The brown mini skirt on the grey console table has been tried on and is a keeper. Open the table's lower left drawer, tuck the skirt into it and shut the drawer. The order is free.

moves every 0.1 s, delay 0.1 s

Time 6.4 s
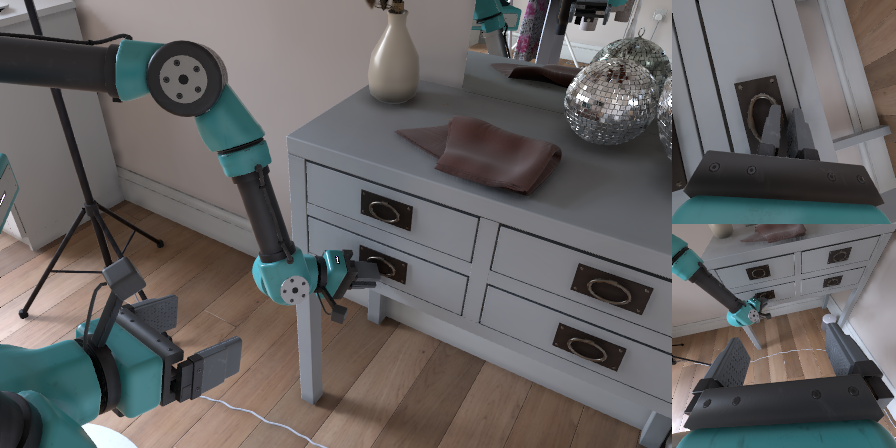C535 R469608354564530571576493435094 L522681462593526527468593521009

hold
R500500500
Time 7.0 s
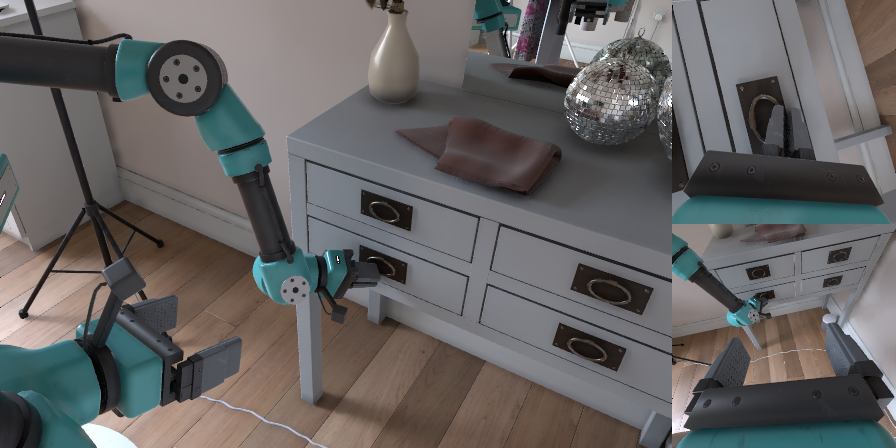C535 R469608354564530571576493435094 L522681462593526528468592521007

L492495489
L491493487
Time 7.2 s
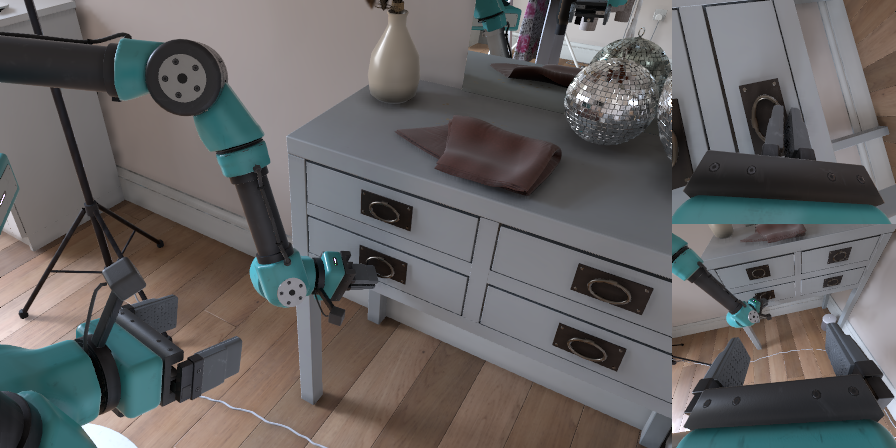C535 R469608354564530571576493435094 L521681461593526527468593520007

L488493483
L486496480
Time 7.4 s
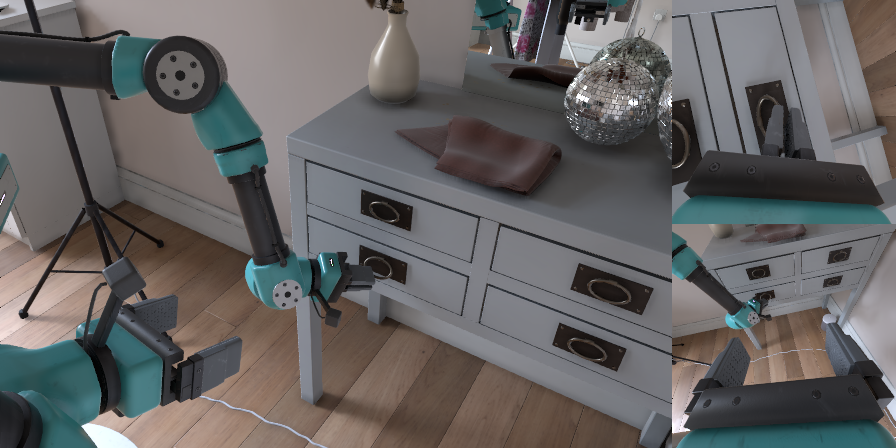C535 R469608354564530571576493435094 L519679457593525528469593520007

L483499476501500501500
L481500472
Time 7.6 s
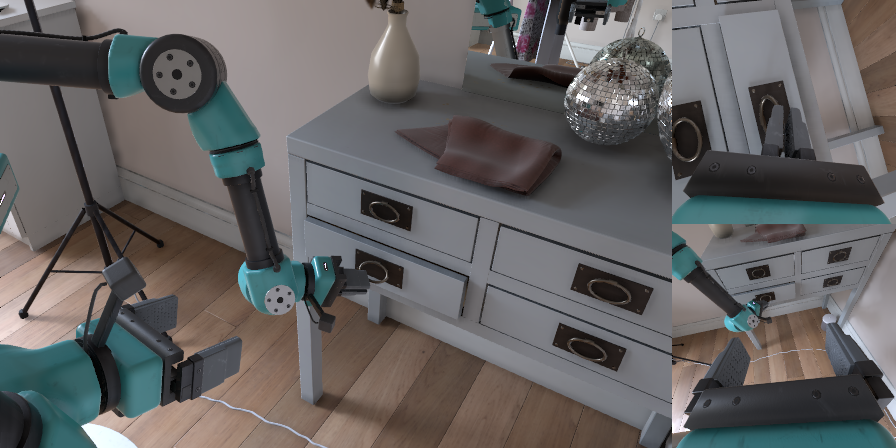C535 R469608354564530571576493435094 L516678453593526528469593520007

L479501469
L477501465
